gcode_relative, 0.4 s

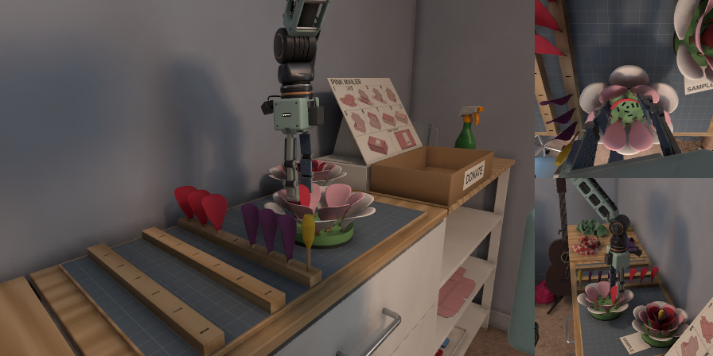R 524 -173 910, -4 1 -100, 26 -97 -1, 57. Base. Camera 75 369 1108, 69 -68 -25, -71 -70 -3

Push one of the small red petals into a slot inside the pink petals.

G91 G1 X0.2 Y-0.3 Z-0.7 A-0.2 B-0.1 C-0.5 S72.5
